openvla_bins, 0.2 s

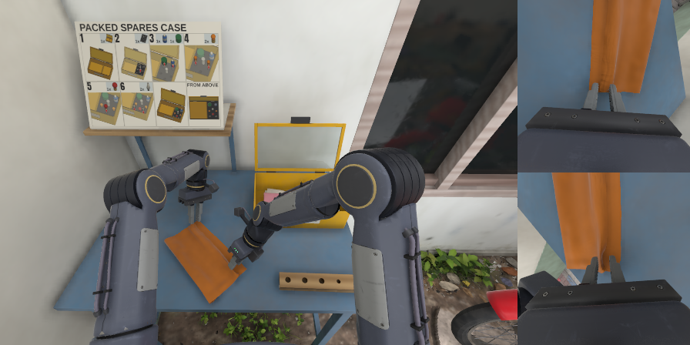R -72 281 681, -45 75 49, 62 -13 77, 20. L -236 171 805, -11 96 24, -62 13 -78, 20. Base. Head 0 41. Camera 696, 0 -75 -66

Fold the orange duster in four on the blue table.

129 119 121 134 135 115 47 128 119 120 142 134 127 46 128 128 128 128 128
